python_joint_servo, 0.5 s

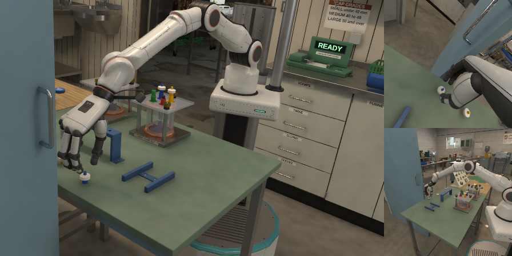R joints 28 59 58 -4 31 -14, 818 -367 68, 0 0 -100, 91 -42 0, 40, tips 21 36 177, 34 97 178, 9 97 178, -14 57 94, -30 56 84. Torso joints 540. Base. Camera 1745 91 611, -92 -16 -37, -21 97 11
arm.servo_j([0.483, 1.028, 1.008, -0.073, 0.533, -0.236])
arm.gripper.move(0.040)
arm.move_thumb(0.021, 0.036, 0.177)
arm.move_index(0.034, 0.097, 0.178)
arm.move_middle(0.009, 0.097, 0.178)
arm.move_ring(-0.014, 0.057, 0.094)
arm.move_little(-0.030, 0.056, 0.084)
torso.move(0.540)
base.move(0.000, 0.000, 0.000)

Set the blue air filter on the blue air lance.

arm.servo_j([0.482, 1.048, 1.003, -0.085, 0.517, -0.223])
arm.move_little(-0.030, 0.056, 0.085)
